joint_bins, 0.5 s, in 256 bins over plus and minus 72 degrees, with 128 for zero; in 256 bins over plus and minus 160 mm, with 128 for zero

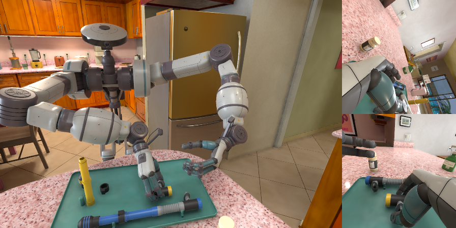R joints 105 11 -110 108 32 -74 138, 641 232 29, 21 42 -88, 96 -25 12, 52, tips 22 21 153, 30 91 155, 5 97 154. L joints -34 122 8 98 46 52 146, 650 333 183, -13 -99 0, -94 12 31, 64, tips 21 -16 153, 30 -100 155, 6 -101 154. Torso joints 542. Camera 1204 165 585, -91 17 -38, 17 98 2

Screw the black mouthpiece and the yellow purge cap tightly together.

132 129 131 130 133 125 127 67 128 128 128 128 128 128 128 128 128 128 128 128 128 128 128 128 137 128 128 128 128 128 128 128 128 128 129
